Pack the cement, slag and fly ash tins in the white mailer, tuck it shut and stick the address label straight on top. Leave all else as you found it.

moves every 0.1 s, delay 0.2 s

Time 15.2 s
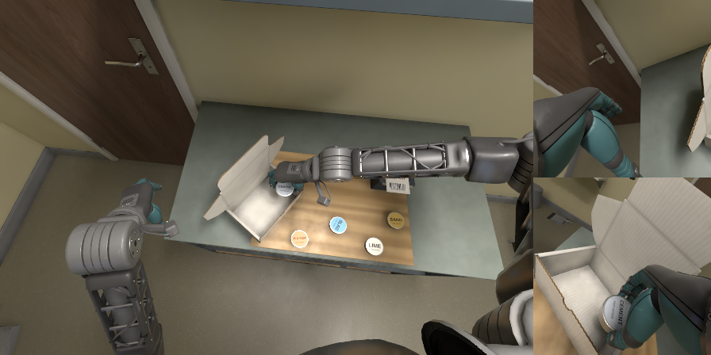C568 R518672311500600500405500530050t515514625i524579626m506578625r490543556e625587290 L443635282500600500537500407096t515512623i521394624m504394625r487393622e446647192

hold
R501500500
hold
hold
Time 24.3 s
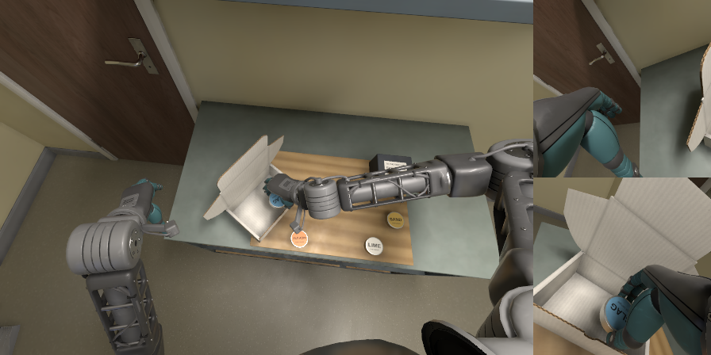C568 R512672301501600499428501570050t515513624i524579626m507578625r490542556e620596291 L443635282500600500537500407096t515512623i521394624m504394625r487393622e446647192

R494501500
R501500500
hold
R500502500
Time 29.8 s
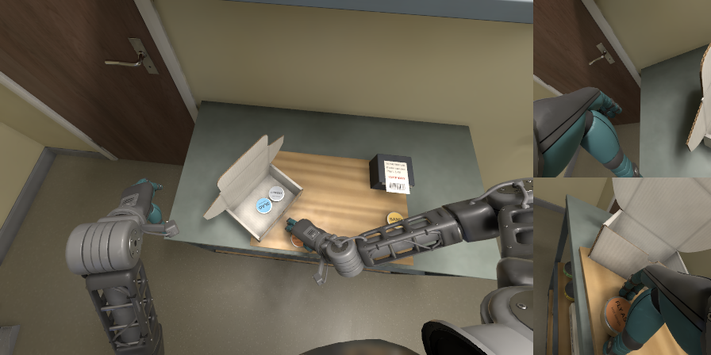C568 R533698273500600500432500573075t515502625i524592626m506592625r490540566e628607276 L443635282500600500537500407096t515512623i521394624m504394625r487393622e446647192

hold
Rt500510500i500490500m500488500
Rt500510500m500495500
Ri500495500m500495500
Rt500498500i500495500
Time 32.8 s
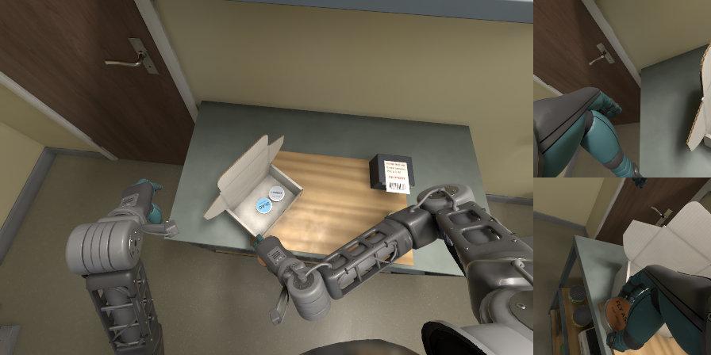C568 R505674258499600503437497578050t515512624i523578625m506577625r490543556e603625280 L443635282500600500537500407096t515512623i521394624m504394625r487393622e446647192

R487498554499500500500e500483517
R495499551e506483513
R498499543e508486510
R499500529500500501500e506490506
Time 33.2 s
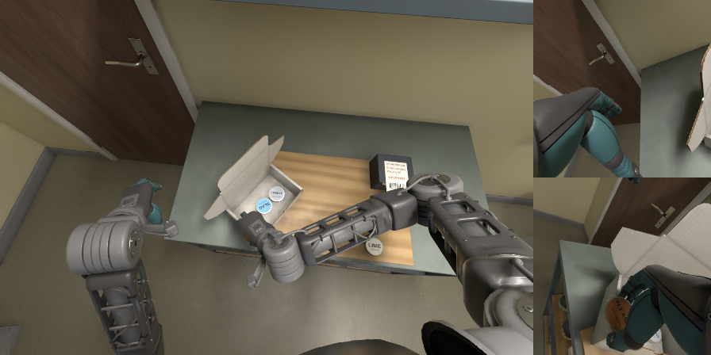C568 R495673277501600501438500578050t515512624i523578625m506577625r490543556e597621286 L443635282500600500537500407096t515512623i521394624m504394625r487393622e446647191

R500500513
hold
hold
hold
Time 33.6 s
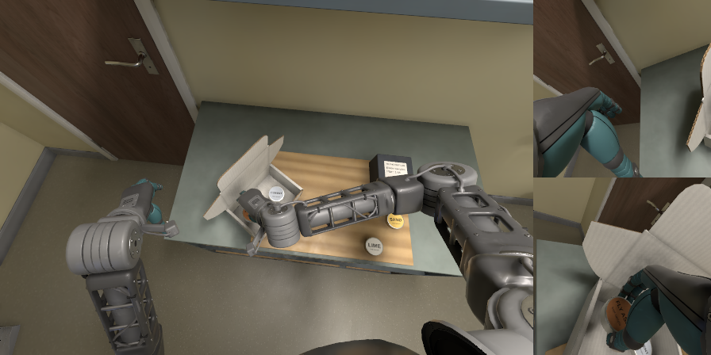C568 R495673289500600500438500578050t515512624i523578625m506577625r490543556e600617289 L443635282500600500537500407096t515512623i521394624m504394625r487393622e446647191

R500513500
R499526500
R499537499i500493500m499492498
R499542499
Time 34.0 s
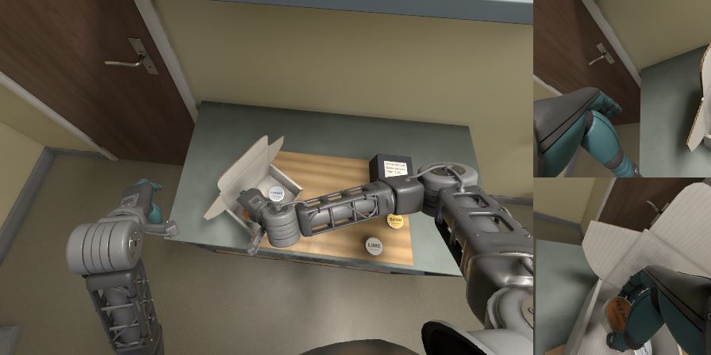C568 R495674290500600500438500578050t515512624i523578625m506577625r490543556e600617289 L443636282500600500537500407096t515512623i521394624m504394625r487393622e446647191

R500539499e495510493
R500531499
R500521500
R500513499
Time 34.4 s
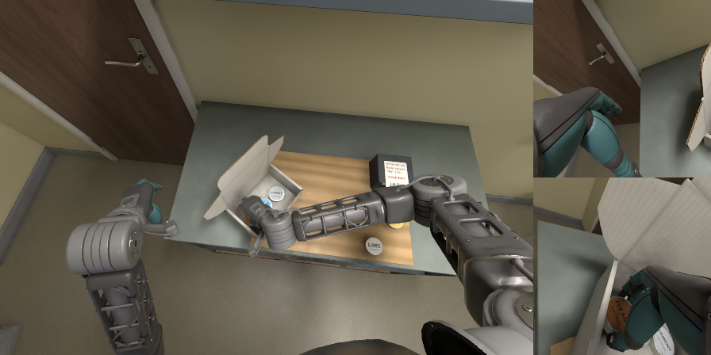C568 R494691289500600500438500578050t515512624i524578626m506577625r490543556e598622285 L443635282500600500537500407096t515512623i521394624m504394625r487393622e446647192

R500506500
R500502500
hold
hold
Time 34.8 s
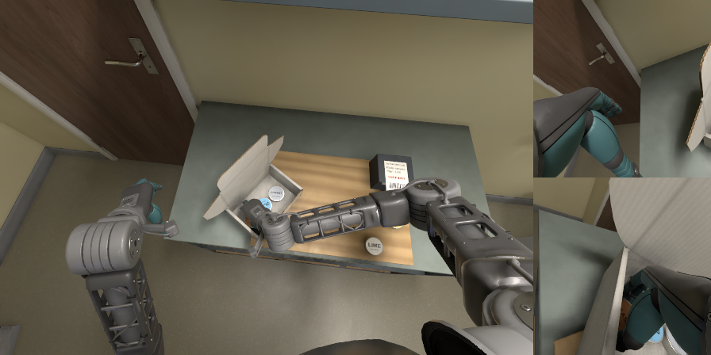C568 R494697289500600500438499578050t515512624i524578626m505577625r490543556e597624284 L443635282500600500537500407096t515512623i521394624m504394625r487393622e446647192

Rt500508500i500496500m500496499 Lt500489501i500511501m500512500r500512500
Rt501500500i500500501m500499500
Rt500498500i500502500m500502500 Lt500487501i500513500m500512500r500511500
Rt500496500i500505500m500504500 Lt500488500i500511500m500512500r500512500
Rt500492500i500512499m500512500r500499502 Lt500488500i500512500m500512500r500512500
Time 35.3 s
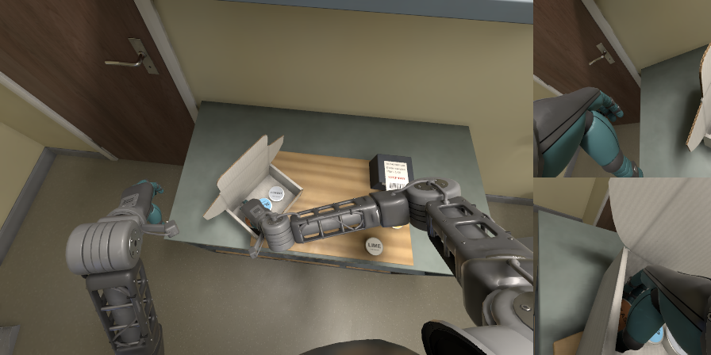C568 R494697289499600500438499578052t515510624i524578626m506577625r490543556e597624283 L443635282500600500537500407082t515502624i521405625m504405625r487404622e446647191

Rt500492500i500513499m500510500r500499505 Lt500488500i500512500m500512500r500512500
Rt500492500i500511499r500497506 Lt500489500i500512500m500512500r500512500
Ri500502500m501504500r500498506 Lt500490500i500512500m500512500r500512500
Rt501497500i500498500r500499505 Lt500491500i500512500m500512500r500512500
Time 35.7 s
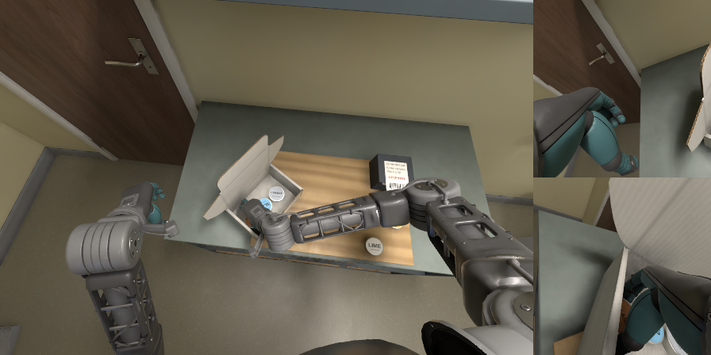C568 R494697289499600500438499578069t515504624i524590625m506587625r490541559e597624283 L443635282500600500537500407053t515488625i521420625m504419625r488418622e446647191

Rt501499500i500498500m501502500r500500504 Lt500491500i500505500m500505500r500505500
Rt500507500i500497500m500498500r500501501 Lt500497500i500504500m500505500r500505500
Rt500514501i500495501m500494500r500501498 Lt500496500
Rt501518500i499493500m500492499r500500497 Lt500497499i500503499
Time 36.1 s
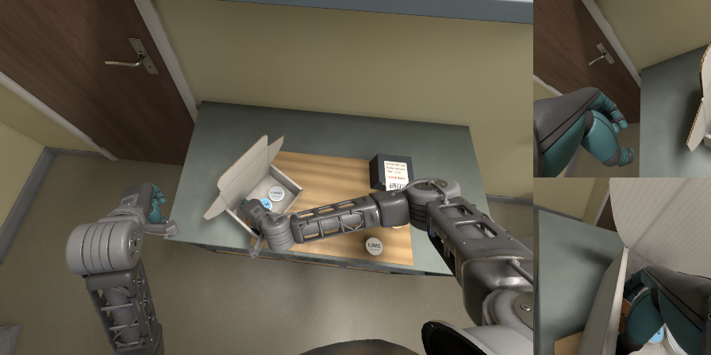C568 R494697289500600500438499578073t515501624i524590625m506588625r490540566e597624283 L443635282500600500537500407030t515477625i521432625m504431625r488430622e446647191

Rm500495500r500500497 Lt501488497i500507498m500504498
Rt501510500m500500501r500500497 Lt500498500i500499500m500500499
Rt500494500i501505500m500507501r500500503 Li500498501m500499500
R500498501t500491499 L501500502501504501500e493499498
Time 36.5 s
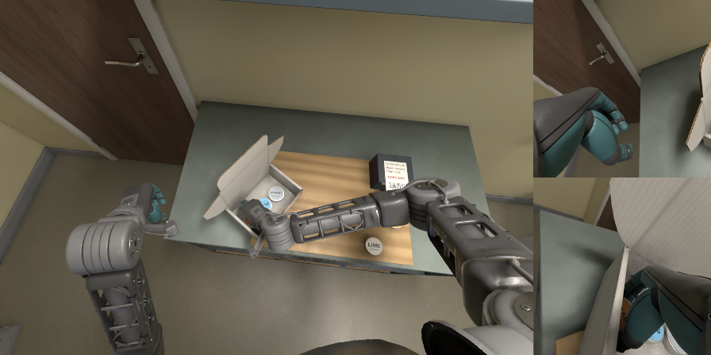C568 R494697289500600500438500578056t515511625i523583625m506581624r490540563e597624284 L443635282500600500537500407022t515472624i521435625m504434625r488433622e446647192

R501492501t500490499m500506500r500500504 L502501504502510502500e479496494
R500482500t500496500 L504502506503516504500t500501500e473494491
R500473500t500500501m500501500 L505503509505521505500
R502466502t500502500 L506503509506524506500
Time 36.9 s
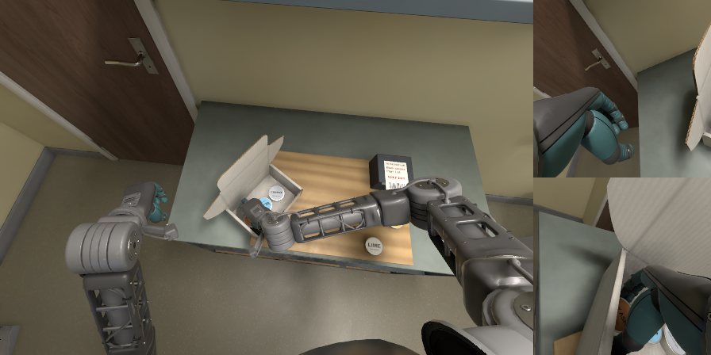C568 R494696289500600500438500578068t515505624i524588625m506588625r490540565e597624284 L443636283499600502530502405024t515472624i521433625m504433625r488433622e442647190

R504461504499499501500e510485510 L507502507507525506500
R504468504498499502500m500499500e510485509 L505502505506520505500
R502484502
hold
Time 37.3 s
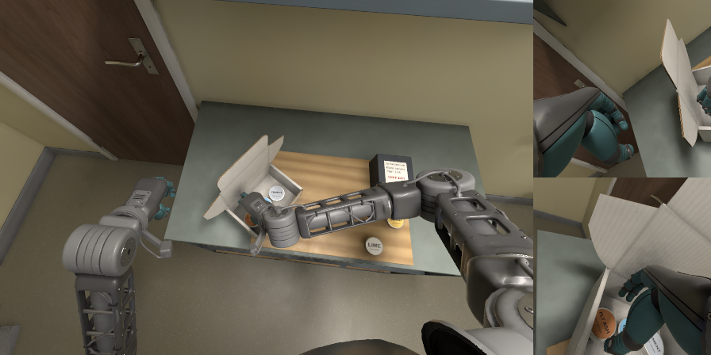C568 R495680290498600500437499578068t515505624i524588625m506589625r490540566e600619287 L446637287491599513492512401025t515473624i521433626m504433625r488433622e433644186

R500500499 L500500500500500500500
hold
R506493506498499502500t500513500i500488500m500488500 L502500501501506501500
R515482514495498507500 L505501502504516504500
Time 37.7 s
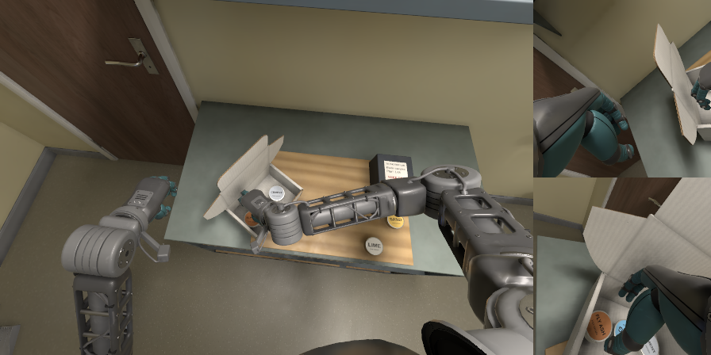C568 R496678290498600499437500578068t515505624i524588625m506588625r490540566e602617288 L446637287490598515487513402025t515473624i521433626m504433625r488433622e431644184

R524474522494497511500t500512500i500488500m500488500 L506502504506523506500
R528474525493497512500t500510500i500488500m500488500 L507503503507525507500
R528477527492498511500t500509500i500495500m500495500 L507502501507526507500
R528479529491498511500t500507500i500495500m500494500 L507502500506526506500
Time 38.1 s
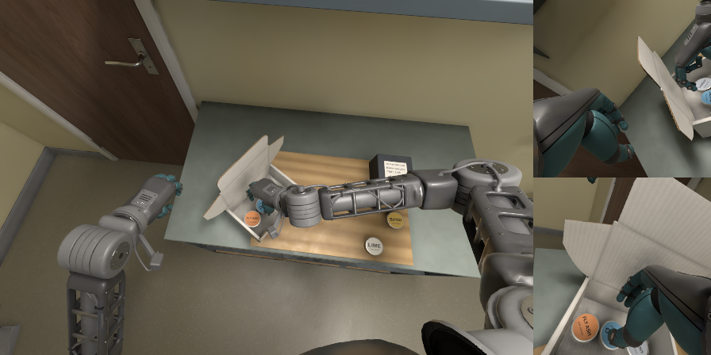C568 R502670297487599492435498576042t515518624i524575625m506575625r490540566e612610288 L448638289488597523462517409025t515473624i521433626m504433625r488433622e426642182

R528481530492499511500t500502500i500497500m500497500 L506502500506525506500
R527482531493500510500t500499500i500499500m500499500 L507503499506525506500e482489498
R525484529493500509500t500504499i499497499m500497499r500500499 L507504497506526506500e484490499
R522486528494500508500t500502500i500499500m500499500r500500501 L506503498506526505500e484489501
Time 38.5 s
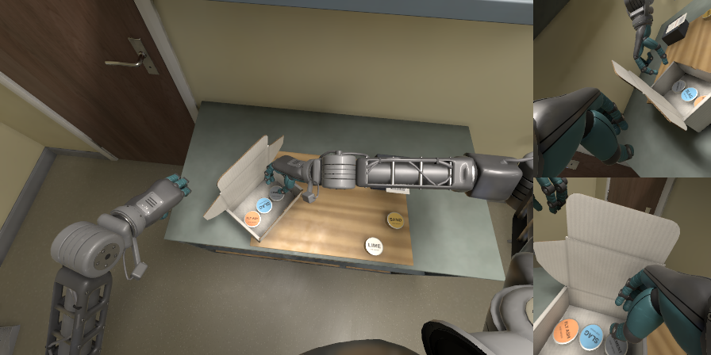C568 R514660309471594480434496575028t515525624i524568625m506568626r490540566e629595284 L451639289490592537429519433025t515473624i521433626m504433625r488433622e416636179

R518488527495501507500t500504499i500497499m500497499r500500499 L505503497506526505500e485489504
R515490525495502506500t500508498i500495499m500495498r500500497 L505504495506526505500
R514493523495501505500t500499500i500500501m500501500r500499500 L505505494506526505500
R512494523495501504500i500502501m500502501r500500501 L505506494505527505500
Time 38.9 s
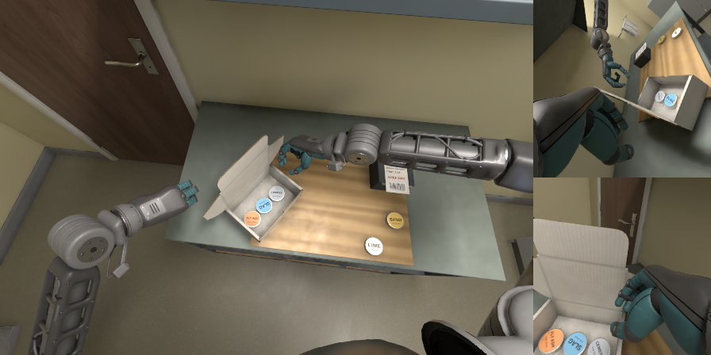C568 R522654321460588473435494576022t515528624i524566625m506566625r490540566e635585281 L454640288499588547407517467025t515473624i521433626m504433625r488433622e410632179

R510494523495500505500r500500502 L505506494505527505500
R508495524494499506500t500498501 L504505493506526505500
R506498526493498506500 L504506492505526504500
R501501529492496507500 L504507492505527504500
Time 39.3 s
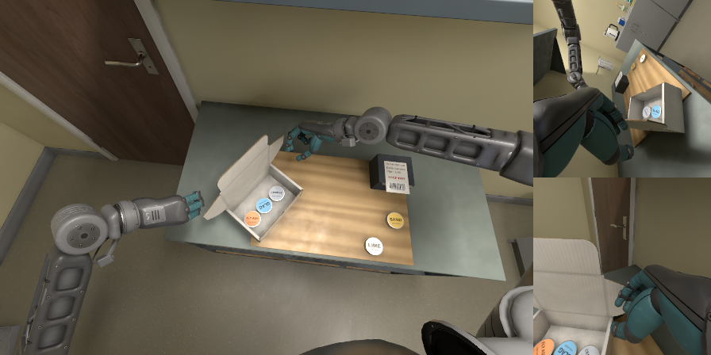C568 R527651331454582467437495577024t515527624i524567625m506566625r490540566e636584281 L457642286513585552401511507025t515473624i521433626m504433625r488433622e405628183

R496503531491493509500e476520517 L504506492505527504500
R491506529490492510500 L503506491504526504500
R488508525491492509500 L503506492504523503500
R489509519493493507500 L502505493503519502500
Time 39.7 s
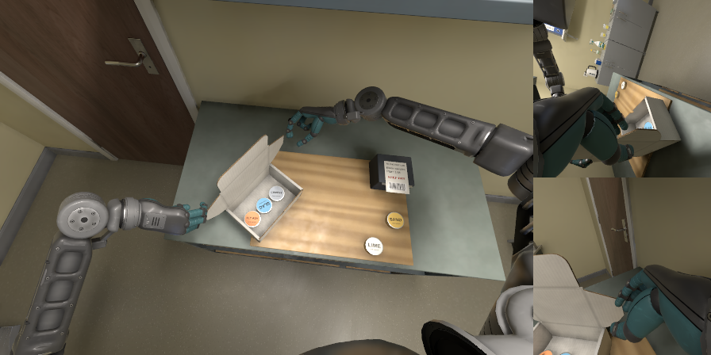C568 R527651344448572453431498573025t515527624i524567625m506566625r490540566e629590286 L460645282529582550411503546025t515473624i521433626m504433625r488433622e403626188

R493506512495495505500 L502504495502513502500
L501502498
R500501501 L501501499500501500500
hold
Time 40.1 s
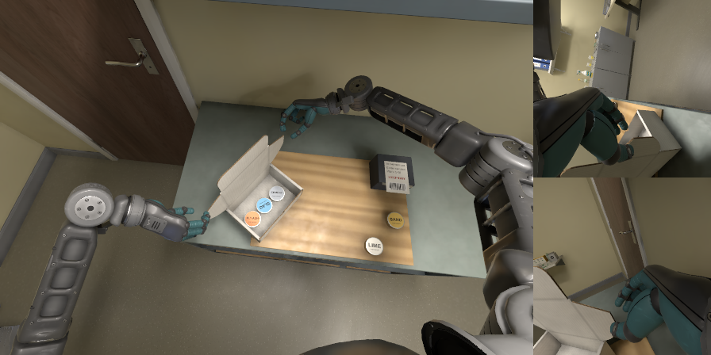C568 R522654350447561442425497566025t515527624i524567625m506566625r490540566e615599293 L461647279538581545425498566025t515473624i521433626m504433625r488433622e403625193

hold
R496504496 L503505504
R492509492 L507511507
R490512489 L509515508
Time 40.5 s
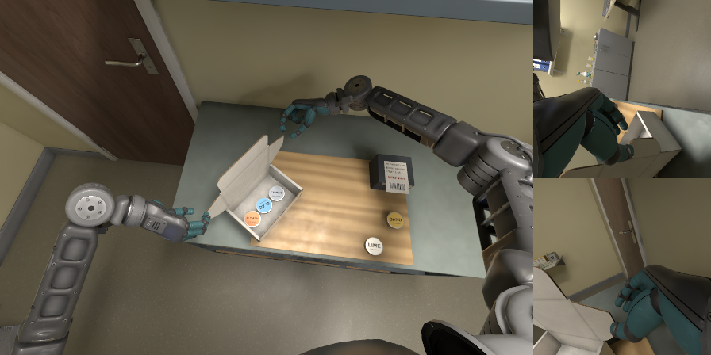C568 R522654350446562442425497566025t515527624i524567625m506566625r490540566e615600293 L461647279538581545425498567025t515473624i521433626m504433625r488433622e403625193

R490511489 L509516508
R491510491 L507514507
R493508493 L505511506
R496504496 L502506504
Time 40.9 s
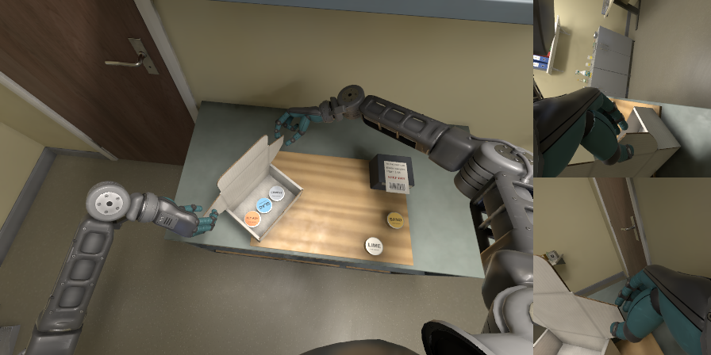C568 R518659346447562442425497566025t515527624i524567625m506566625r490540566e614602292 L465654283538581545425498567025t515473624i521433626m504433625r488433622e406628196

L501502501
R500500500
hold
Rt500505500i500495500m500495500 Lt500495500i500505500m500504500r500505500
hold
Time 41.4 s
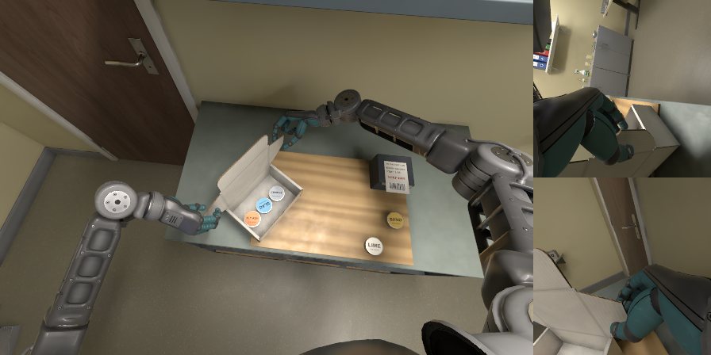C568 R517660344447562442425497566025t515527624i524567625m506566625r490540566e614603292 L466656284538581545425498566025t515473624i521433626m504433625r488433622e407629197

Rt500505500i500494500m500495500 Li500506500m500505500r500505500
Rt500505500i500494500m500495500 Lt500496500i500506500m500505500r500505500
Ri500494500m500495500 Lt500496500i500506500m500505500r500505500
Rt500504500i500494500m500495500 Lt500496500i500506500m500505500r500506500
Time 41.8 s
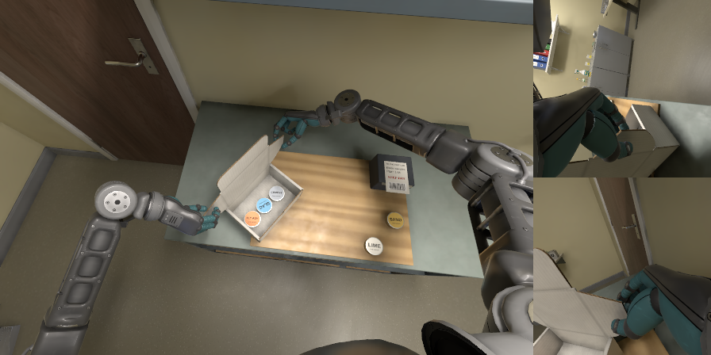C568 R517660344447562442425497566014t515532624i524561626m506561625r490540566e614603292 L466656284538581545425498566015t515468624i521439626m504438625r488438622e407629197

Rt500505500i500494500m500495500 Lt500496500i500506500m500505500r500506500
Ri500494500m500495500 Lt500496500i500506499m500505500r500506500
Rt500505500m500495500 Lt500496500i500505499m500505500r500505500
Rt500501500m500499500 Li500502499m500505500r500501499
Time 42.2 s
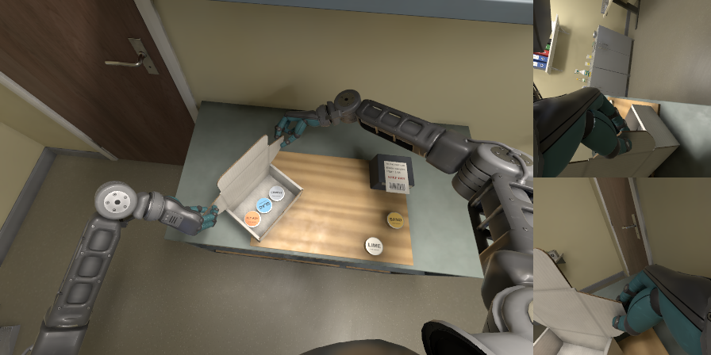C568 R517660344447562442425497566002t515537625i524554626m506555626r490540566e614603292 L466656284538581545425498566003t515464624i521446626m504444625r487445622e407629197

Rt500509497i498494498m500497498r500500499 Lt500493497i499505498m500501499r500502499
Rt501516493i497491496m499494496r500500497 Lt501485494i499509497m500502498r500503499
Rt502521491i497489495m499492495 Lt502480491i499512495m500503497r501503499
Rr500500497 Lt502481492r501503499
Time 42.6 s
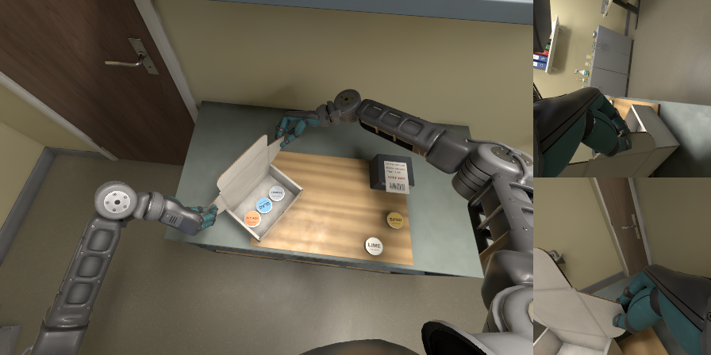C568 R517660344447562442425497566000t515538625i524553626m506552625r490540565e614603292 L466656284538581545425498566000t515462624i521448625m504447625r487447622e407629197

Ri497488495m499492496r500500497 Li499512495m501505498r501504498
hold
Rm500492496r500500497
Lm500504498r500503499
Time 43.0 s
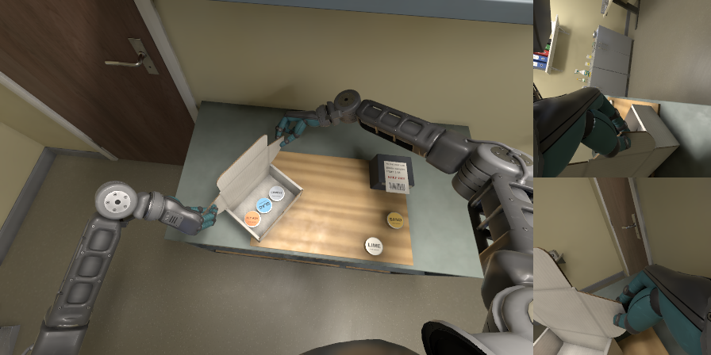C568 R517660344447562442425497566000t515539624i525552626m505552625r490540561e614603292 L466656284538581545425498567000t515461624i521448626m504447625r488448622e407629197

Rr500501497
hold
R500500499500501500500 L500499500500498500500
R503500497500507501500r500501498 L502499498500493499500
R506500494500514502500 L505500496499486499500
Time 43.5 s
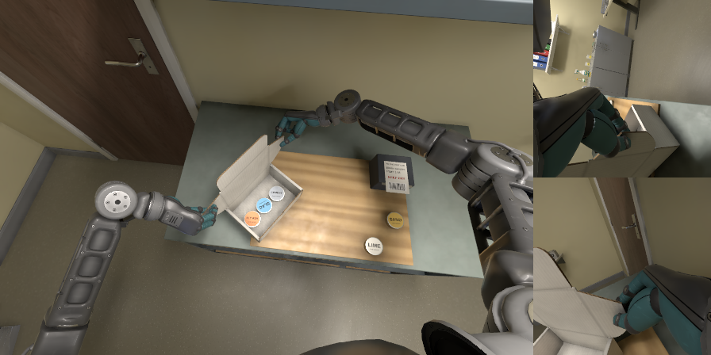C568 R517660344446562442425497566000t515539624i525552626m507552625r490541557e614603292 L466656284538581545425498566000t515461624i521449626m504448625r487448622e407629197

R508501490500521502500e531491481 L509501494499481498500
R509500488501525503500e533488478 L511500494499478497500
R508500486501527503500e531492475 L511500495499478497500e508508473
R506500484501527503500 L512500495499479497500r501505498
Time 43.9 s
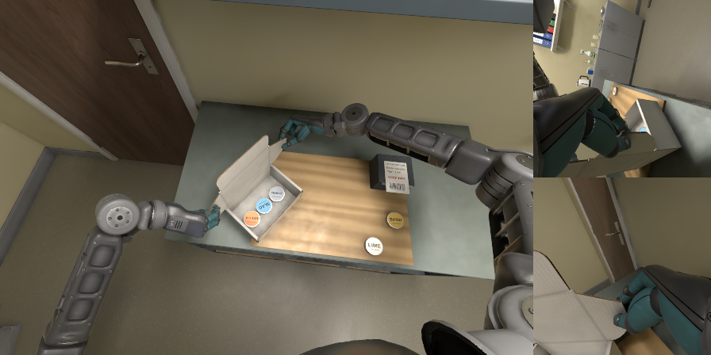C568 R519660342433561457443496582000t515540624i524552626m507552625r490542556e623601286 L468656283529581552412500548000t515462624i521449625m504448625r487447622e408630191

R503499484502527503500 L513500497499479496500
R501499483502528503500 L513500498500479495500
R499499482501528503500e505498495 L514500500500478494500
R498499480500528502500t504518493i496488495m498489495r500501500 L514500500501478494500
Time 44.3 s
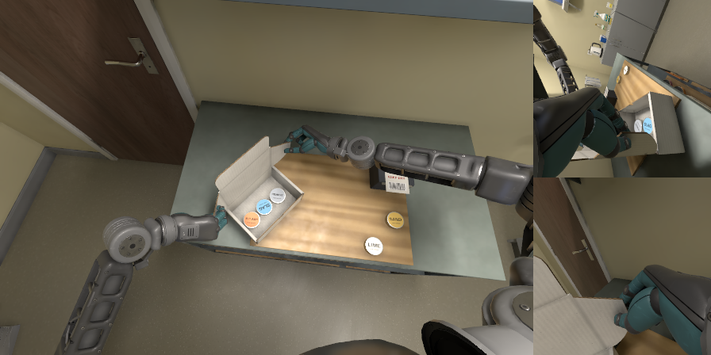C568 R522660338420559489481492598000t515540623i525552626m507554625r490542556e634596278 L473655281515580557402506518000t515462624i521450625m504448625r487448622e411633180

R496500480499528502500 L515501501502478493500e531514476
R495500481499528502500 L516501503503477493500
R493500481499528502500e482534497 L517501504504476493500
R491500481498527503500 L518501506505475493500
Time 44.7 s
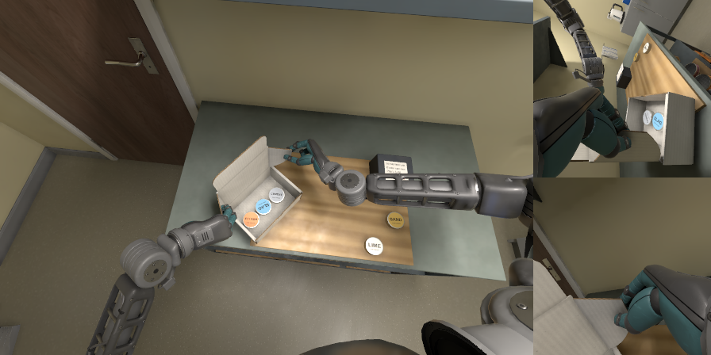C568 R522660331421556523523492597000t514541623i524552626m506554626r490543556e634597276 L478655281503579562402516485000t516461624i521449625m504448625r487449622e421637170

R489500482496525504500 L517501507506475493500
R488500483496523505500 L516502509506476494500e567505478
R488500485497520506500 L515503509507479496500e556500483
R489502487498516507500 L515505506508482500500e546496486
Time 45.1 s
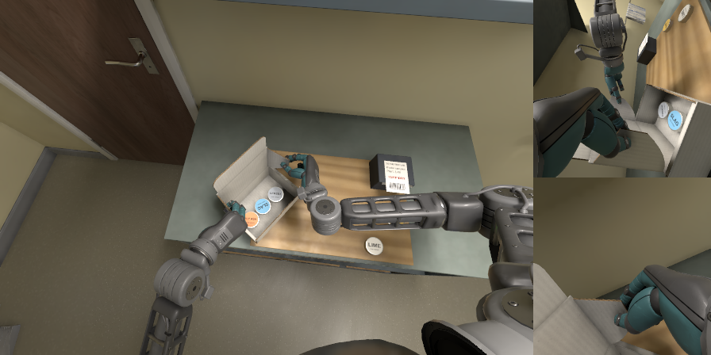C568 R520660324433555550558497581000t514540624i523552626m506554626r490543556e625612275 L484655284487575565417528452000t516461624i521448626m504448625r487449622e444643159

R497507488502511510500 L517510499510487506500e537491481
R506514488508507513500 L520516491513492513500e538485474
R512520488513503514500 L521521484514498519500e537481472
R513522490515499513500 L520524482513502521500
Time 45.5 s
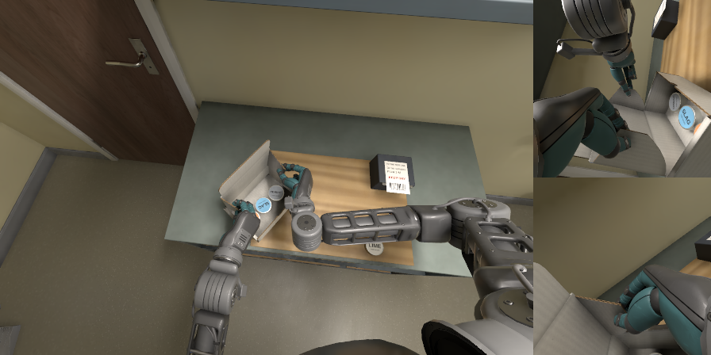C568 R518662319439547563574505567000t514539624i523552626m506553625r490543556e616623272 L488657286467565569430532437000t515461624i521448626m504448625r487448622e466641152

R511519494514495509500 L514523485510505519500
R509515497512494505500 L509519487506506516500
R505509499507496502500 L504512492503504510500
R502503500
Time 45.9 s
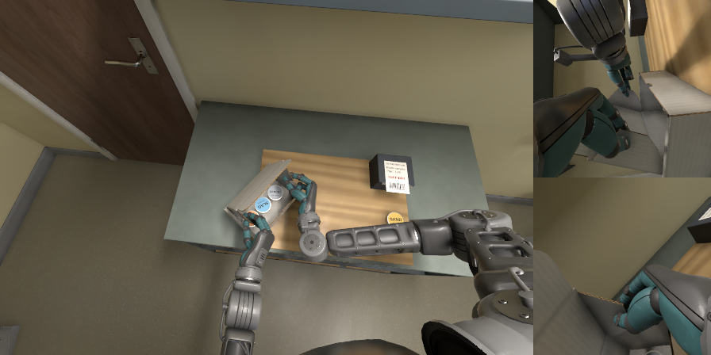C568 R523669316431523569571503570000t515539624i523552626m506552625r490543556e619625266 L494664280454541579421521443000t514461623i521448626m504448625r487447622e479634142

L502504499
R500500500500500500500 Lt504482493r501506497
R500500499
hold
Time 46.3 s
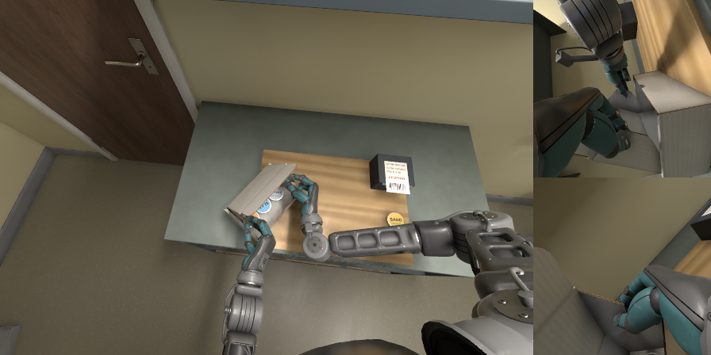C568 R524671316429519568570501572000t515539624i523552626m506552625r490543556e619625266 L494666279453536581418517445000t514461623i521449626m504448625r487447622e479633141

Rt505523490i497486494m500489493 Lt503486495i499509496m500502498r501504498
Rt506533483i495481491m499484490 Lt501495499i500503499m500501500r500501499
Rt506534482 Lt500501500i500499500m500499500r500499500
Rm497484490 Lt500503500i500497500m500497500r500497500
Rt506534482i493481491 L502502499t501504500i500495500m500495500r500495500
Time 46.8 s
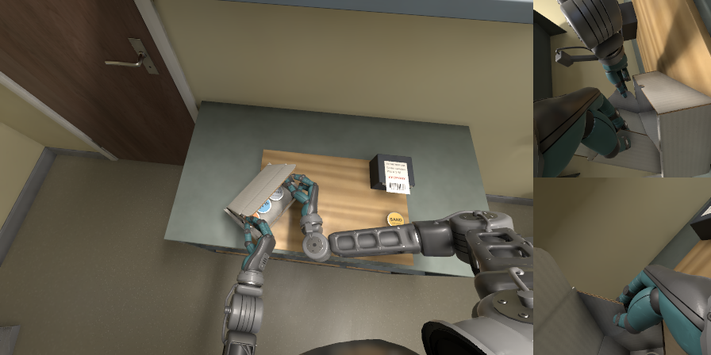C568 R524671316429519568570501572000t516539624i525551626m508552625r490543556e619625266 L494666279453536581418517445000t515462624i521448626m504447625r487447622e479633141

Lt501516500i500484500m500483501r500482499
Lt501518500i500483500r500484500
Lt501516499m500489500
Lt500503500
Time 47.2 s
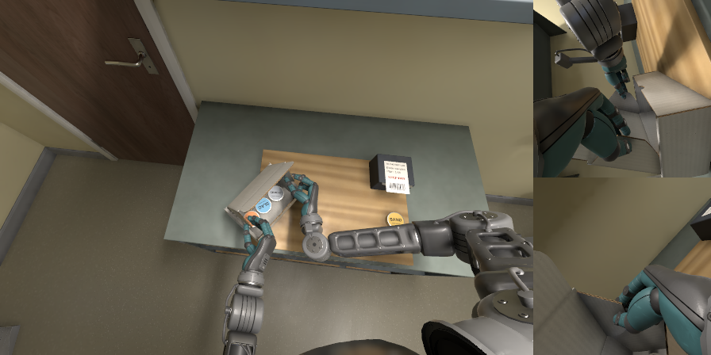C568 R524670316429519568570501572000t516540624i525552626m506552625r490543556e619625266 L495666279454537581418517445013t514470624i522442626m504440625r487440622e479633141

Lt500496500
hold
L500500499t500496500
Ri493480490 L501499498
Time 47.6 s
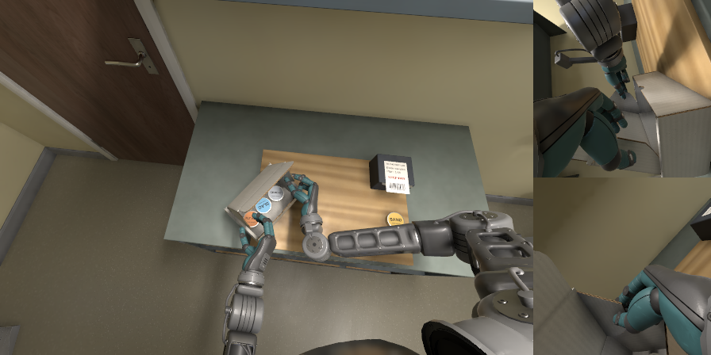C568 R524670316429519568570501572000t516540624i526552626m506552625r490543556e619625266 L495666279454537581418517445038t515482624i521429625m504430625r487429622e479633141

L503498497
L506497494
L513492488500500499500
L519486483499501496500
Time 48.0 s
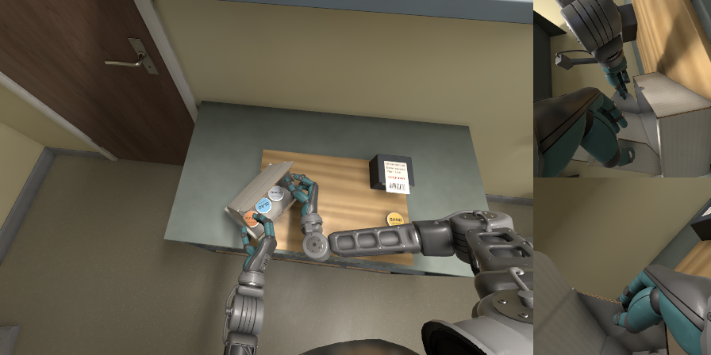C568 R524670316429519568570501572000t516540624i524552626m506552625r490543556e619625266 L495666278454537581418517445033t515477624i521429625m504429625r487429622e480632140

L514483482498503488500
L502482485498504480500
L494482489498504476500
L491482492498504474500
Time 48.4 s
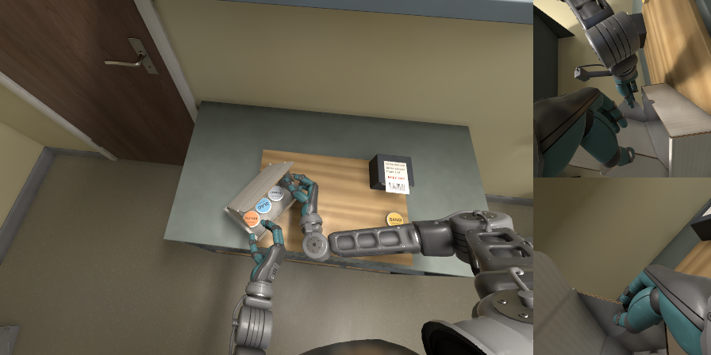C568 R524670316429519568570500572000t515540624i523552626m506552625r490543556e619625266 L501661272459542581419523446033t515477624i521429626m504429625r487429622e480628135

L489482494498503473500
L487482496499503472500
L487483497499502472500
L487484499499501473500
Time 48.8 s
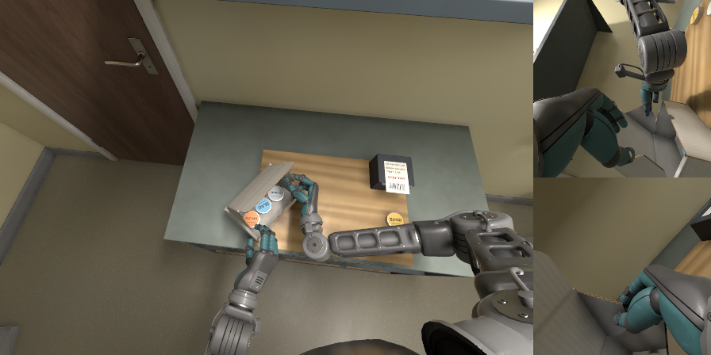C568 R524670316429519568570500572000t515540624i523552626m506552625r490543556e619625266 L499654268482555581430551450033t515477624i521429626m504429625r487429622e460630133

L487484500499501473500
L488484502499500473500
L488485505499499472500
L490486508500499472500
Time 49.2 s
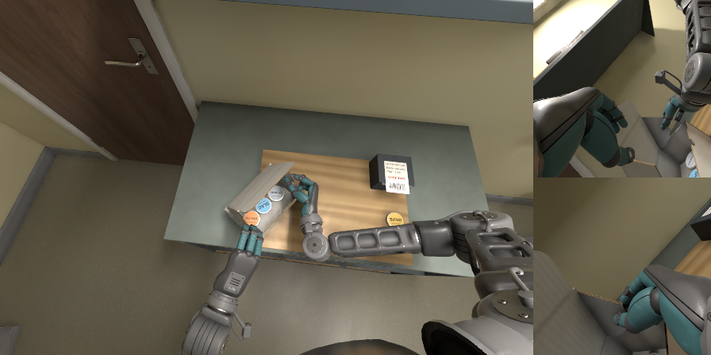C568 R524670316429519568570500572000t515540624i523552626m506552625r490543556e619625266 L495647267509558581456575451033t515477624i521429626m504429625r487429622e445629134

L491486511500499474500
Rt505534482 L493488513499498475500
L494490513499498478500
L496492511499498483500
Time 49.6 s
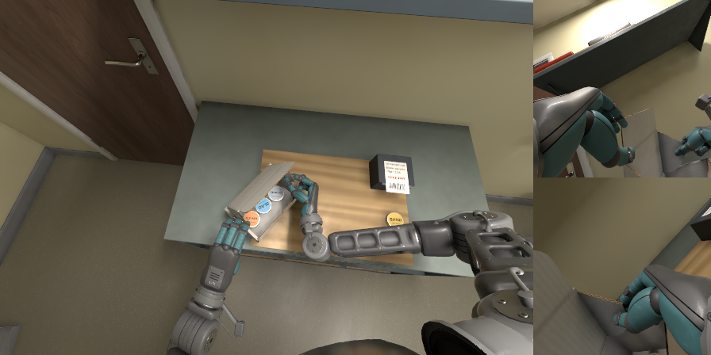C568 R524670316429519568570500572000t515540624i523552626m506552625r490543556e619625266 L492640271531550581490586450033t515477624i521429626m504429625r487429622e440630137

L497496506500499491500
hold
L500500499500500500500
hold
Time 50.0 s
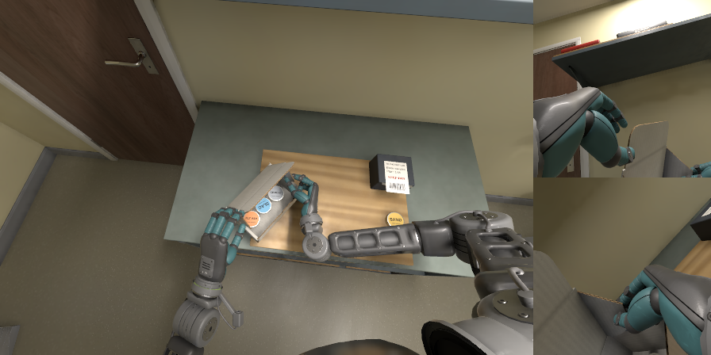C568 R524670316429519568570500572000t515540624i523552626m506552625r490543556e619625266 L490636275541542581513585449033t515477624i521429626m504429625r487429622e442633140

L501500501
L502502509500500500500
L505505518
L508508524503503503500
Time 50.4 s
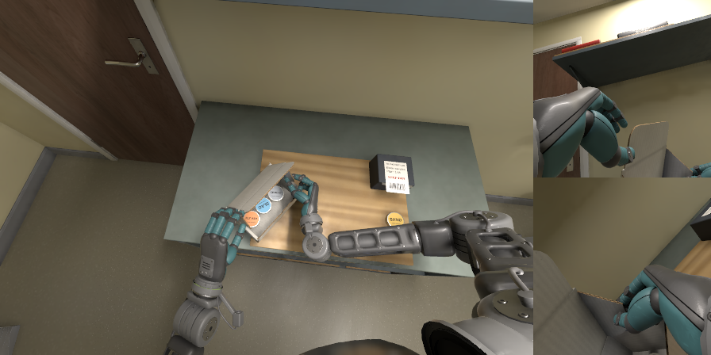C568 R524670316429519568570500572000t515540624i523552626m506552625r490543556e619625266 L490636275541542581513585449033t515477624i521429626m504429625r487429622e442633140

L509509524506507508500
L505505517508510515500
L502502508510512519500
L501502502511511520500
